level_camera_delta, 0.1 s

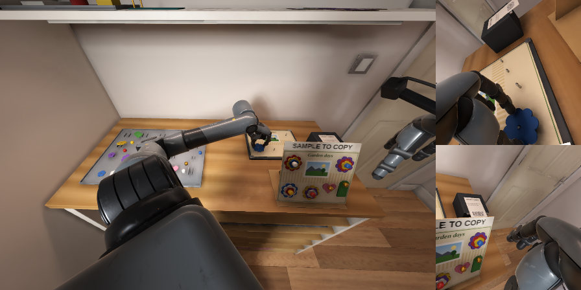R 360 235 197, 0 100 0, 81 0 59, 96, tips 17 -13 122, 29 106 123, 6 107 125, -18 107 121. L 200 493 508, 0 100 5, -96 1 -27, 21, tips 16 -20 124, 26 -71 125, 6 -45 63, -13 -42 57. Base. Head 54 44. Camera 535, 0 70 71, 100 0 0

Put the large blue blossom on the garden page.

R500500500 L500504500500500500485t502492498i500507498m500500500r500501501 B500500500
